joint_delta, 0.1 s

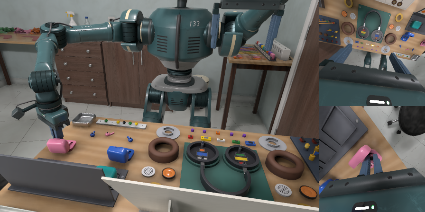R joints 93 54 -108 83 -87 75 -122, 513 -346 835, 0 -1 -100, -48 -88 0, 10. L joints 136 26 -119 72 -50 99 -141, 494 175 1168, 0 0 -100, 0 -100 0, 110. Torso joints 342. Base. Camera 1017 75 1268, -87 -15 -47, -17 99 1

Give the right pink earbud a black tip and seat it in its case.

R494499499497498494500490
